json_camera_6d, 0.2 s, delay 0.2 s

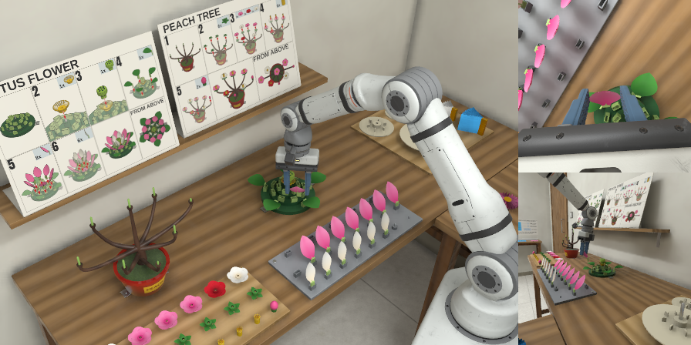R 105 46 1648, 3 85 52, -98 -7 17, 43. Camera 1188, 1 -78 -63
{"arm": {"position": [0.105, 0.046, 1.648], "rotation": [-0.182, 0.514, -0.838, -0.983, -0.068, 0.171], "gripper": 0.043}}

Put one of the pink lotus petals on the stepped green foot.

{"arm": {"position": [0.110, 0.044, 1.697], "rotation": [0.290, 0.446, -0.847, -0.955, 0.186, -0.229], "gripper": 0.041}}
